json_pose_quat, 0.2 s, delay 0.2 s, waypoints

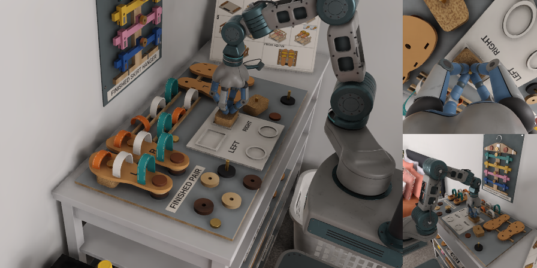R 509 -99 65, 0 0 -100, -8 100 0, 10, tips 0 -15 155, 15 0 156, 0 14 156, -13 0 155. Base. Camera 37 1078 876, 34 -73 -59, -88 -47 6
{"arm": {"position": [0.509, -0.099, 0.065], "rotation": [0.000, -0.038, 0.999, 0.000], "gripper": 0.010, "thumb": [0.000, -0.015, 0.155], "index": [0.015, 0.000, 0.156], "middle": [0.000, 0.014, 0.156], "ring": [-0.013, 0.000, 0.155]}, "base": [0.000, 0.000, 0.000]}

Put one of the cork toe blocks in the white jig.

{"arm": {"position": [0.508, -0.099, 0.066], "rotation": [0.004, -0.038, 0.999, 0.005], "gripper": 0.026, "thumb": [0.000, -0.025, 0.158], "index": [0.021, 0.000, 0.156], "middle": [0.000, 0.020, 0.156], "ring": [-0.019, 0.000, 0.156]}}
